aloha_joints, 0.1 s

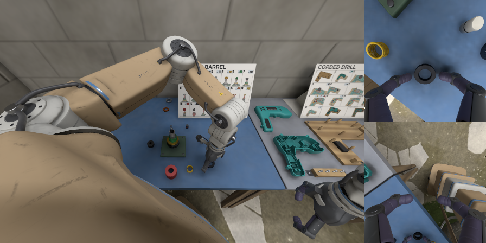R joints 112 18 -114 114 -66 11 -3, 342 -159 99, 0 0 -100, -99 -12 0, 46, tips 0 -32 130, 0 31 131. L joints 97 8 -118 104 -63 -1 9, 333 120 8, 0 0 -100, 100 8 0, 52, tips 0 35 134, 0 -34 134. Torso joints 523. Base. Head 43 48. Camera 79 53 541, 49 46 -74, 68 -74 0
[1.701, 0.141, -2.055, 1.823, -1.095, -0.009, 0.165, 0.41, 0.000, 0.035, 0.134, 0.000, -0.034, 0.134, 1.956, 0.307, -1.993, 1.987, -1.152, 0.200, -0.046, 0.36, 0.000, -0.032, 0.130, 0.000, 0.031, 0.131, 0.523, 0.000, 0.000, 0.000, 0.744, 0.832]

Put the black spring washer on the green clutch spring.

[1.681, 0.138, -2.065, 1.809, -1.084, -0.026, 0.155, 0.38, 0.000, 0.033, 0.132, 0.000, -0.031, 0.133, 1.957, 0.307, -1.993, 1.987, -1.152, 0.200, -0.046, 0.36, 0.000, -0.031, 0.130, 0.000, 0.031, 0.130, 0.523, 0.000, 0.000, 0.000, 0.742, 0.833]
